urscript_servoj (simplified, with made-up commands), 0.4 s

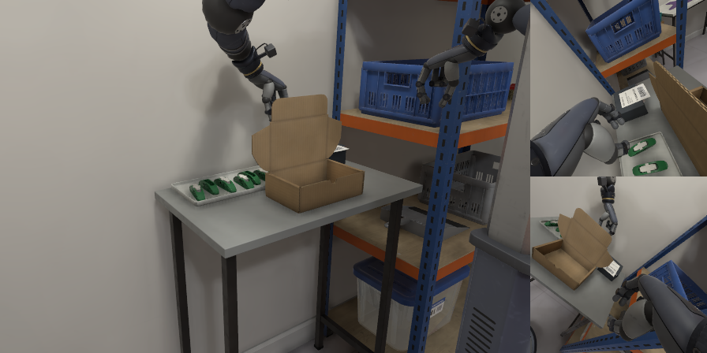R joints -35 17 -9 143 7 -63 0, 302 -164 253, 9 2 -100, 94 33 9, 28, tips 15 25 124, 24 68 125, 6 68 125, -10 40 66, -21 39 59. L joints 48 22 -56 53 86 -60 -53, 594 118 183, -15 -6 -99, -40 92 0, 28, tips 15 -26 124, 24 -69 125, 6 -69 125, -10 -40 67, -21 -39 60. Torso joints 945. Base. Camera -463 558 395, 88 -34 -33, -36 -93 0
right: servoj([-0.6095, 0.2883, -0.1652, 2.4992, 0.1272, -1.1078, 0.0073])
right: rq_move(180)
right: set_thumb([0.015, 0.025, 0.124])
right: set_index([0.024, 0.068, 0.125])
right: set_middle([0.006, 0.068, 0.125])
right: set_ring([-0.010, 0.040, 0.066])
right: set_little([-0.021, 0.039, 0.059])
left: servoj([0.8456, 0.3883, -0.9717, 0.9231, 1.5090, -1.0467, -0.9325])
left: rq_move(180)
left: set_thumb([0.015, -0.026, 0.124])
left: set_index([0.024, -0.069, 0.125])
left: set_middle([0.006, -0.069, 0.125])
left: set_ring([-0.010, -0.040, 0.067])
left: set_little([-0.021, -0.039, 0.060])
set_torso([0.945])
set_base([0.000, 0.000, 0.0000])

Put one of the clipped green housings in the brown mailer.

right: servoj([-0.6075, 0.2886, -0.1663, 2.5014, 0.1263, -1.1120, 0.0086])
right: rq_move(181)
right: set_ring([-0.010, 0.040, 0.067])
left: servoj([0.8466, 0.3901, -0.9735, 0.9261, 1.5103, -1.0468, -0.9301])
left: rq_move(179)
left: set_index([0.024, -0.068, 0.125])
left: set_middle([0.006, -0.068, 0.125])
left: set_ring([-0.010, -0.040, 0.066])
set_torso([0.914])
